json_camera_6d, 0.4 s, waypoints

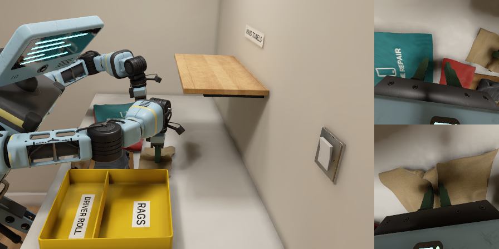R -113 131 1308, -6 91 40, -1 41 -91, 15. L -188 -54 1477, 11 90 42, 10 41 -91, 40. Base. Camera 661, 5 -92 -40
{"right": {"position": [-0.113, 0.131, 1.308], "rotation": [0.998, 0.053, 0.016, -0.007, 0.405, -0.914], "gripper": 0.015}, "left": {"position": [-0.188, -0.054, 1.477], "rotation": [0.988, -0.146, 0.048, 0.105, 0.412, -0.905], "gripper": 0.040}, "base": [0.000, 0.000, 0.000]}

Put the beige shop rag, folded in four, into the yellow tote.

{"right": {"position": [-0.113, 0.134, 1.309], "rotation": [0.998, 0.059, 0.018, -0.008, 0.411, -0.912], "gripper": 0.009}, "left": {"position": [-0.187, -0.054, 1.477], "rotation": [0.988, -0.146, 0.048, 0.105, 0.411, -0.905], "gripper": 0.040}, "base": [0.000, 0.000, 0.000]}
